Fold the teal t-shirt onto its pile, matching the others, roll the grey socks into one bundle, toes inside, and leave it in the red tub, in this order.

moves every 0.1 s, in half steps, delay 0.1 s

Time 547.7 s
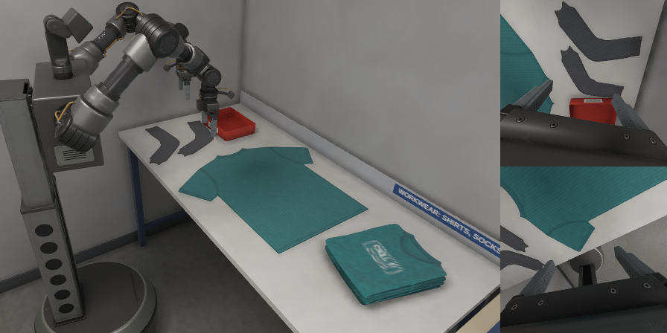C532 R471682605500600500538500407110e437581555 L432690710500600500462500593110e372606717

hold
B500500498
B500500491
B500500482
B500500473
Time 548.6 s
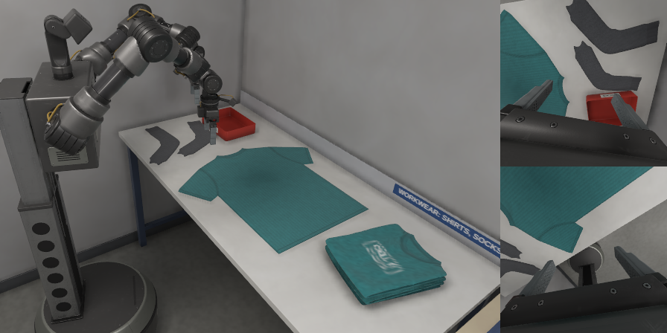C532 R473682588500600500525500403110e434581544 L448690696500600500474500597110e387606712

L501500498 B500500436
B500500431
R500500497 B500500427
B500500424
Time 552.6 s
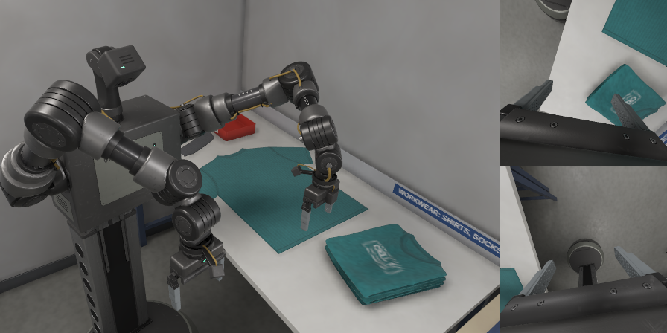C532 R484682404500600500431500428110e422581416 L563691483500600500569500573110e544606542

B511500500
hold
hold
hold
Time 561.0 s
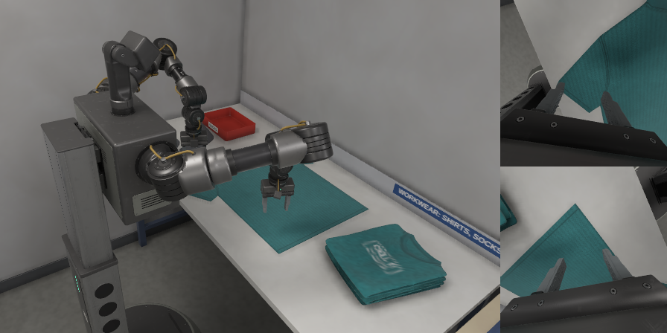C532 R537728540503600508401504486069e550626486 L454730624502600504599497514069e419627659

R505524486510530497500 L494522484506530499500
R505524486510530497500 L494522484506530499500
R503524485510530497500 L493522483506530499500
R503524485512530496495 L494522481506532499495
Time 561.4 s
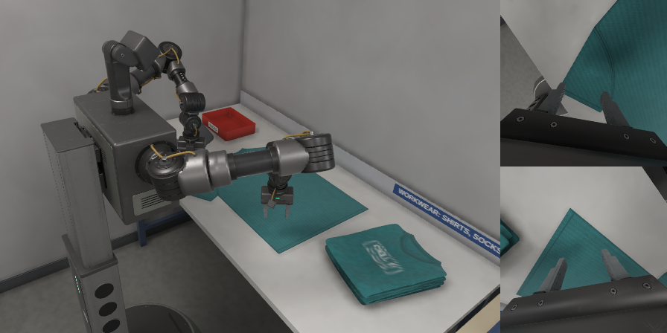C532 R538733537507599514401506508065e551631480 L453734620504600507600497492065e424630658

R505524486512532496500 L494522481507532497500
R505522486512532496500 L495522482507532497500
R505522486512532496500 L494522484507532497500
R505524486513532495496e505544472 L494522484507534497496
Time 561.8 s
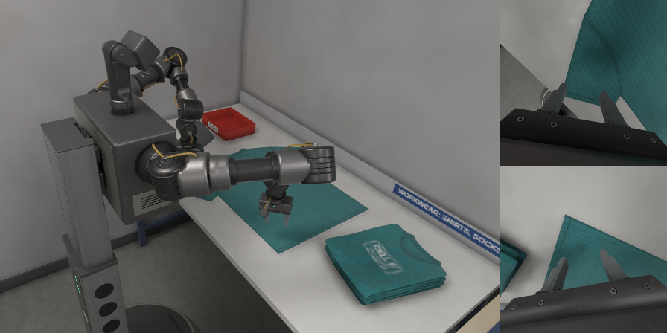C532 R539738535514597520405507531060e553636475 L452739616507599511595496469060e429634656

R505524486513534495500 L494522481507534497500e521534490
R503524485513534495500 L495522482507532497500
R502524487513532495500 L495524482507532497500
R504524488513532495496 L494524484507534497496
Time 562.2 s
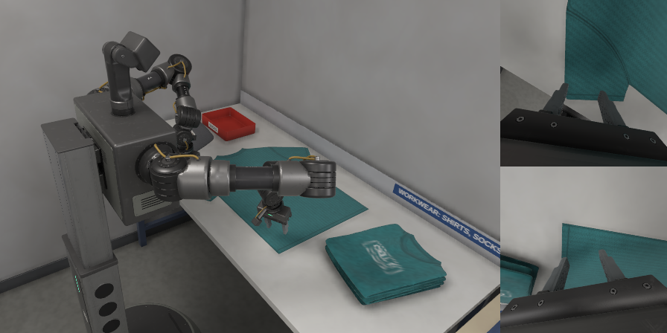C532 R540744532522594525416506554056e553644471 L451744613512598513585497447056e433641654

R505524486513534495500 L494524484508536496500
R505524486515534493500 L494522484508534496500
R504522488513530495500 L493520485507530497500
R504518491512526496500 L495518487507526497500
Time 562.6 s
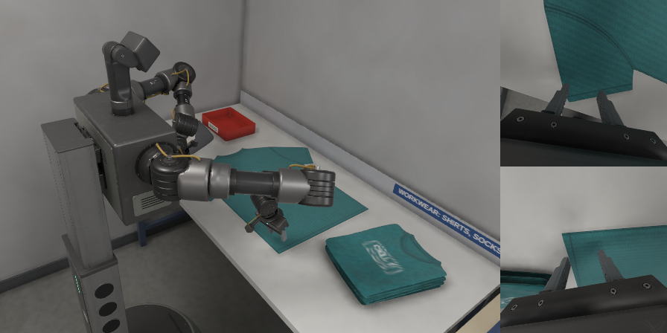C532 R541749529532591527431503572052e554651469 L450749609518597515569498428052e437648652

R503512492510520497500 L499514492506520499500
R501508496505512496500 L499508494503512500500
hold
R500502500500502500500 L498502499500502500500
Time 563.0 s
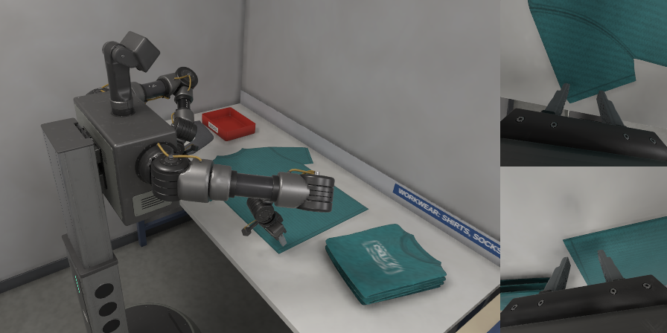C532 R542751528538588528441500580052e553655469 L449751607521597515559500420052e440652650

hold
hold
hold
R500504500 L500504500
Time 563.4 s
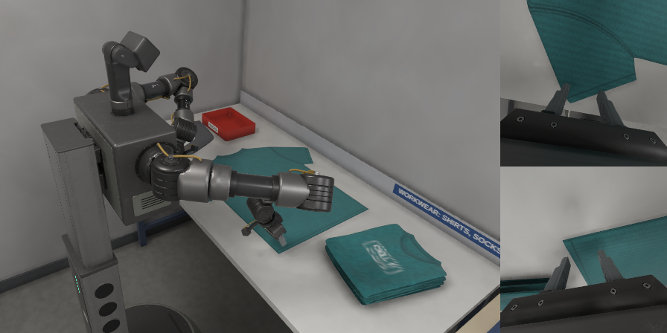C532 R542751528538588528441500581052e553655469 L449751607521597515559500419052e440653650

R499508502 L499510502
R500516503 L499518502
R502524504 L500524500
R502528504 L500528500
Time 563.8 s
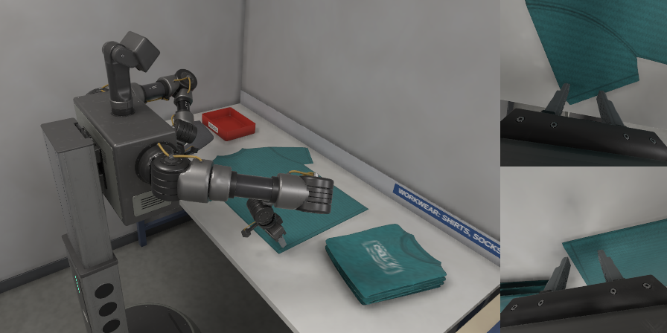C532 R542754528538588528441500581052e553657469 L449754608520597515559500419052e439655650

R500528503 L502530501
R499520504 L500522500
R499512502e499504504 L500514500
R500504503500500500497 L500506500501500498497
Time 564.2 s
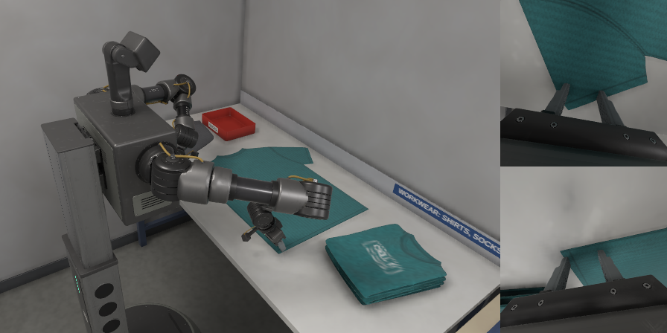C532 R542759529538588528441500581052e553661469 L449759608520597515559500419052e437661651

R500502500500500500508 L500504500500500500496
L500504500500500500508
hold
hold
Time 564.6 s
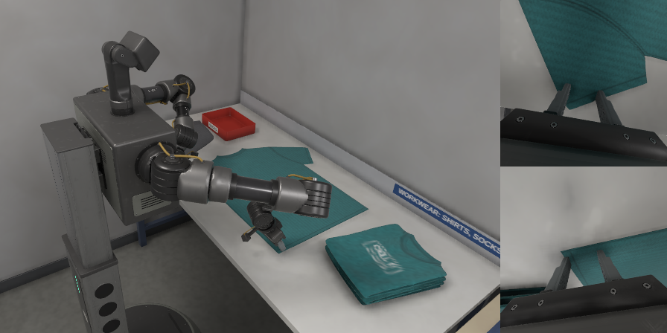C532 R542759529538588528441500581050e553661470 L449759607521597515559500419049e437661651

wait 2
R499502502500500500492 L500504500499500502492
R497502505500500500490 L500504500499500502490
R495502507500500500490 L499504502502500501490
R495502507499500502490 L499504502502500501490
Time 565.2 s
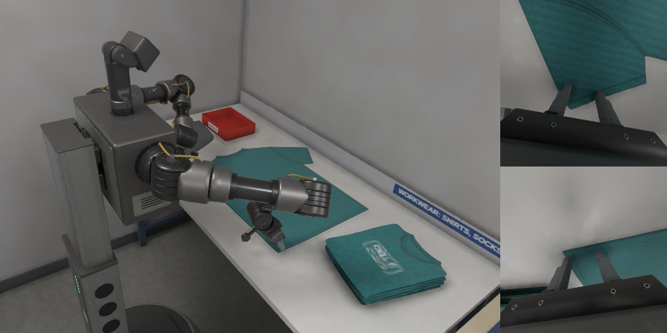C532 R542759529538588528441500581040e553661471 L449759607521597515559499419040e436661652

R497502505
R497502505500500500490 L499504502500500500493
R497502505500498500493
R494502505500498500490 L499504502500500500494
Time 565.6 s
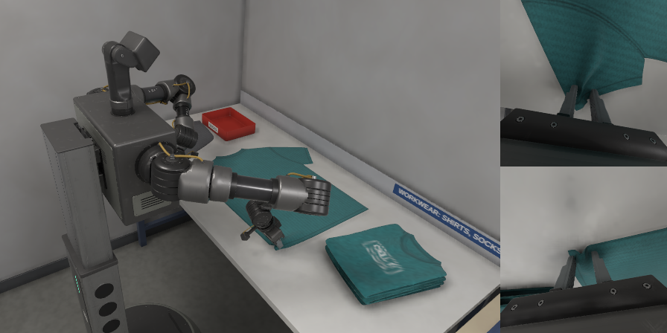C532 R541759530538588527441500581030e553661473 L449759608521597515559500419024e437661651

R494502505500500500494
R494502505499500502490 L500504500499500502494
R497502505
R497502505500500500497 L499504502502500501496
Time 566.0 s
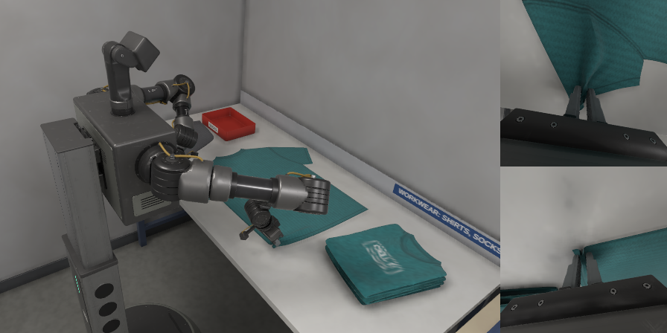C532 R540759531538588528441500581011e553661474 L449759608521597515559500419012e436661652

R497502505
R497504505502500501495 L498504499500500500495
R495502507
R494502505499500502500
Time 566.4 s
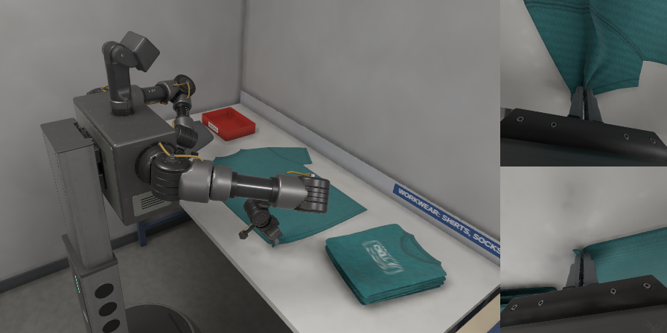C532 R540759532538588528441500581004e553661475 L449759608521596515559500419004e437661651

hold
hold
hold
hold
R500500500499500502500 L500496500e508488496
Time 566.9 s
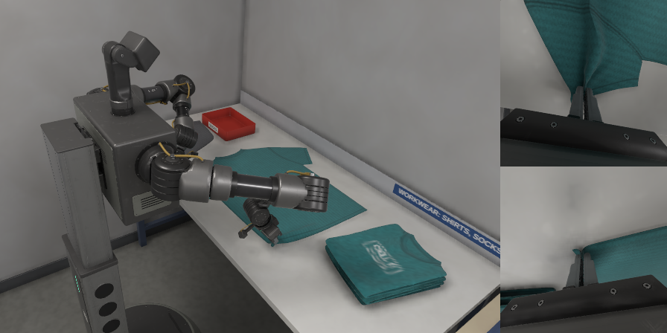C532 R539759533538588528441500581004e552661476 L449759608521596515559500419004e436661651

R502496501498500503500 L502488501
R502486504497500505500 L507472505500500503500
R504478505495500507500 L510456507498500503500
R504474505493500510500 L515444510497500505500
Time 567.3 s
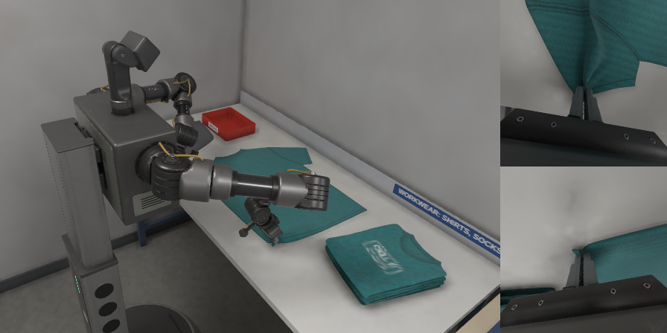C532 R540757533536589527441500581004e553660477 L450756608521597515559500419004e438657651

R505472506490500510500 L518440513497500505500
R509472509490500510500 L523440516497500505500
R511474508492500511500 L526444516497500505500
R511478508492500511500 L529448518495500507500
